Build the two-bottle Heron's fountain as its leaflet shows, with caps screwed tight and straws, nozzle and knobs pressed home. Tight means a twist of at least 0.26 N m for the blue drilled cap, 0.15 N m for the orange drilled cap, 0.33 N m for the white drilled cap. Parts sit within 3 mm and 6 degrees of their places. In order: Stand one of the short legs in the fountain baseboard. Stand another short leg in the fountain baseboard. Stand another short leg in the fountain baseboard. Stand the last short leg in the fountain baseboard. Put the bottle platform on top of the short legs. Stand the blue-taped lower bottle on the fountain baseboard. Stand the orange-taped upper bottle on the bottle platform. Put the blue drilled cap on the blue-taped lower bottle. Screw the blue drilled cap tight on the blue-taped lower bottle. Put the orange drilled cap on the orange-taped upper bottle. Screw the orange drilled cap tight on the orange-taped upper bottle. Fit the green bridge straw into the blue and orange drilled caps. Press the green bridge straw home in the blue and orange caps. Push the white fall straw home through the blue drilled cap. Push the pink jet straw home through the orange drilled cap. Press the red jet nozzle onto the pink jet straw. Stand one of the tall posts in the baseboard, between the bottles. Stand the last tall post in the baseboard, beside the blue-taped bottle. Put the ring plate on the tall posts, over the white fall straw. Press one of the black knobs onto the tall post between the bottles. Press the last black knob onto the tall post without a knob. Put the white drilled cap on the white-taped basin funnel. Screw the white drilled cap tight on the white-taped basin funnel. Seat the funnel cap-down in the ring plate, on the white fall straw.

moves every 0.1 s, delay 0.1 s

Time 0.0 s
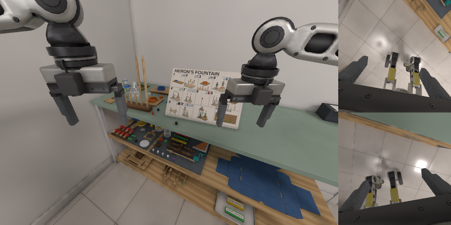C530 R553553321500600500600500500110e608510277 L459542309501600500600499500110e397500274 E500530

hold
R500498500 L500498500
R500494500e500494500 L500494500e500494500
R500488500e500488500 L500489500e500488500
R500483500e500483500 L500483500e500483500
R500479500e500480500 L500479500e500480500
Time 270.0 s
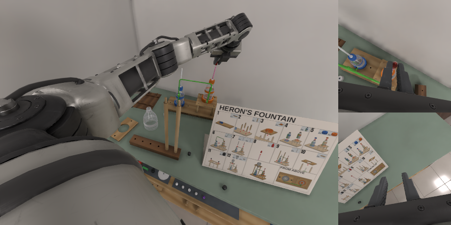C544 R628549243541582541571500429031e607534154 L561559405506577564600500491011e495532337 E545543

L502503500
L501504500
L500505501
L500505501
L500505500
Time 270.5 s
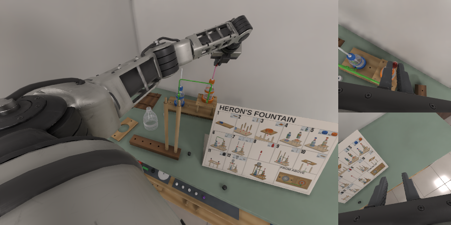C544 R628549243541582541571500429031e607534154 L562561405506577564600500491011e496532337 E545543

L500505499
L499506500
hold
hold
hold
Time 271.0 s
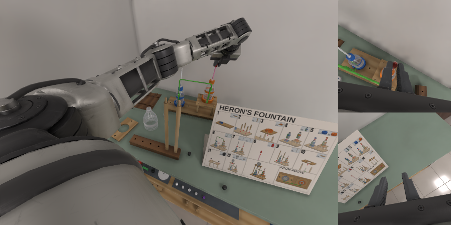C544 R628549243541582541571500429031e607534155 L562562405506576565600500491011e496533338 E545543

L500501500
L500497500
L500495500
L500494500
L500495500
hold
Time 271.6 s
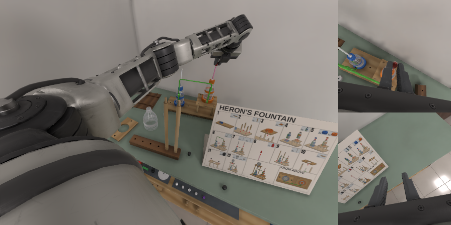C544 R628549243541582541571500429031e607534154 L562560405506577564600500491011e496532337 E545543

hold
hold
L499501501
L499502503501500500500
L499503502
L499503501
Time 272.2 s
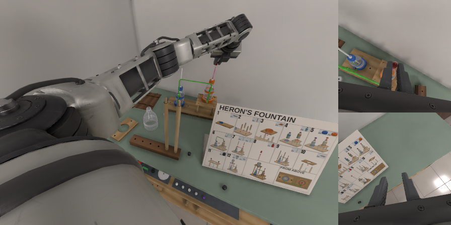C544 R628549243541582541571500429031e607534154 L562560406506576565600500491011e496532337 E545543

L500504500
L500506500
L500506500
L500505500
hold
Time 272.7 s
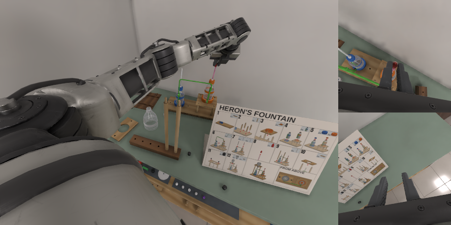C544 R628549243541582541571500429031e607534154 L561562406506576565600500491011e495533338 E545543

hold
L500501500
L500497500
L501495500
L501494500
L500495500
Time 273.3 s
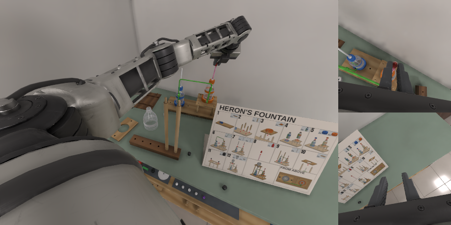C544 R628549243541582541571500429031e607534154 L562561406506576565600500491011e496532337 E545543

hold
hold
hold
L499501497
L499502495e495499503
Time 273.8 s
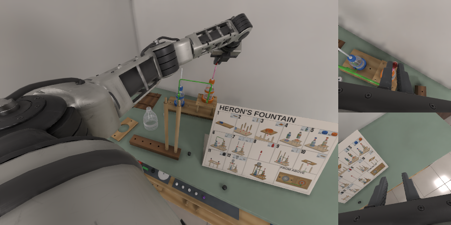C544 R628549243541582541571500429031e607534154 L562559406506576565600500491011e496532337 E545543

L499503497
L500503499
L500505500
L500506500
L500505500
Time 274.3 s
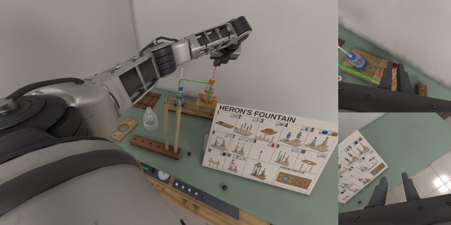C544 R628549243541582541571500429031e607534154 L561561405506576565600500491011e494532338 E545543

L500505500
hold
hold
L500501500
L500497500
L500495501
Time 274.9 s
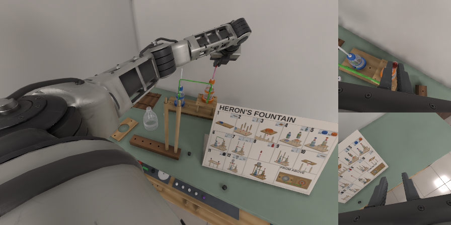C544 R628549243541582541571500429031e607534154 L561562405506576565600500491011e494533338 E545543

L500494500
L500495500
hold
hold
hold
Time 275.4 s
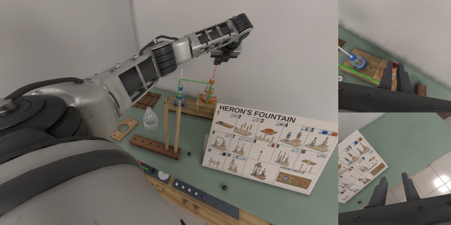C544 R628549243541582541571500429031e607534154 L561559405506576565600500491011e495531338 E545543

L500502499
L501504499
L500504500
L500503500
L500502500
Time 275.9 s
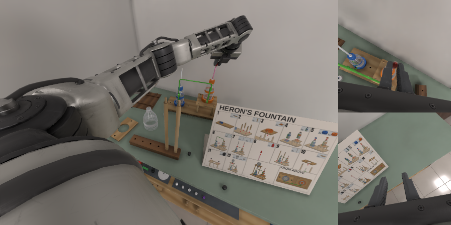C544 R628549243541582541571500429031e607534154 L561561405506576565600500491011e495532338 E545543

hold
hold
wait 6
L500502500
L500503500
L500503500
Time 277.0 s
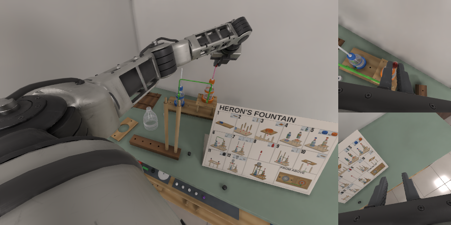C544 R628549243541582541571500429031e607534154 L562562405506576565600500491011e495533338 E545543

hold
hold
L500500501
L500498500
hold
L500498499
